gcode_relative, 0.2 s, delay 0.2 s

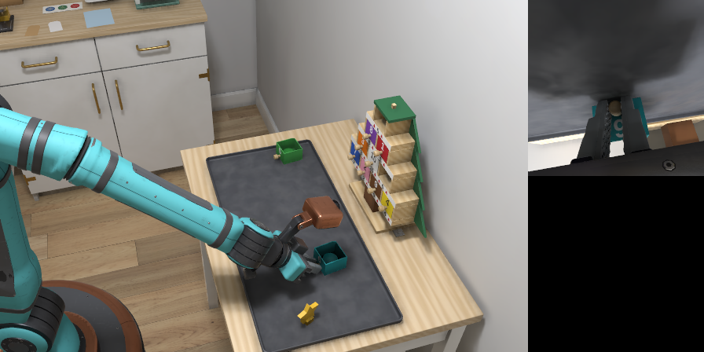R 738 -73 20, 68 18 -71, -26 97 -1, 13. Camera 487 -849 1050, 13 72 -68, 98 -18 -1

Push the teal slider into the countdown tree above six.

G91 G1 X5.4 Y6.2 Z18.0 A0.0 B0.1 C-1.0 S7.2
